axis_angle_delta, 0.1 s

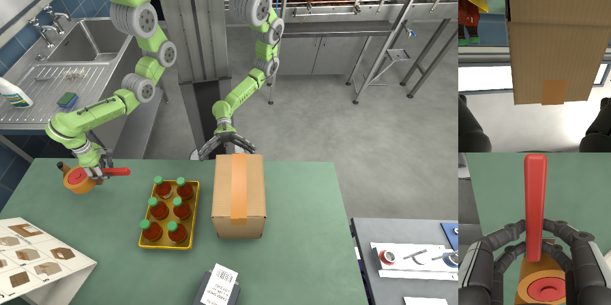R 408 -434 126, 4 4 -100, 99 -11 4, 15, tips 18 -16 146, 18 15 146, -18 13 146, -18 -17 146. L 442 51 162, 100 -4 0, 4 100 0, 126, tips 18 101 127, 18 -102 129, -18 -102 129, -18 102 129. Base. Camera 942 25 897, -58 4 -82, 13 99 -5

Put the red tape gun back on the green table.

right position: -0.6 -0.8 -4.4; rotation: -0.78 0.58 -0.23 2.7; gripper: 0.0; thumb: -0.1 3.2 -1.9; index: 0.2 -4.5 -3.1; middle: 0.2 -4.1 -2.8; ring: 0.2 4.7 -3.4
left position: 0.0 0.0 -0.2; rotation: 0.35 0.59 -0.73 0.3; thumb: 0.0 0.0 0.0; index: 0.0 0.0 0.0; middle: 0.0 0.0 0.0; ring: 0.0 0.0 0.0
base: 0.0 0.0 0.0
